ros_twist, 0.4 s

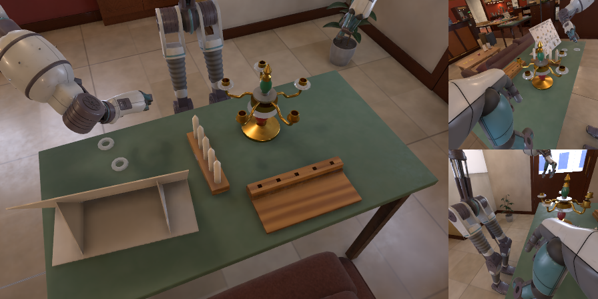R 411 -324 148, -59 2 -81, -4 100 6, 40, tips 22 17 146, 22 100 147, 9 54 92. L 387 447 262, -22 -26 -94, -78 63 0, 40, tips 22 -16 146, 22 -99 147, 8 -54 93. Base. Camera 1267 -291 941, -58 20 -79, 32 95 0

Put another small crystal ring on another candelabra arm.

right_twist: {linear: {x: -0.008, y: -0.188, z: -0.134}, angular: {x: -0.05, y: 0.03, z: 0.07}}
right_gripper: {position: 0.040}
right_thumb: {thumb_x: 0.000, thumb_y: 0.000, thumb_z: 0.000}
right_index: {index_x: 0.000, index_y: 0.000, index_z: 0.000}
right_middle: {middle_x: 0.000, middle_y: 0.000, middle_z: 0.000}
left_twist: {linear: {x: 0.000, y: 0.000, z: 0.000}, angular: {x: 0.00, y: 0.00, z: 0.00}}
left_gripper: {position: 0.040}
left_thumb: {thumb_x: 0.000, thumb_y: 0.000, thumb_z: 0.000}
left_index: {index_x: 0.000, index_y: 0.000, index_z: 0.000}
left_middle: {middle_x: 0.000, middle_y: 0.000, middle_z: 0.000}
cmd_vel: {linear: {x: 0.000, y: 0.000}, angular: {z: 0.000}}
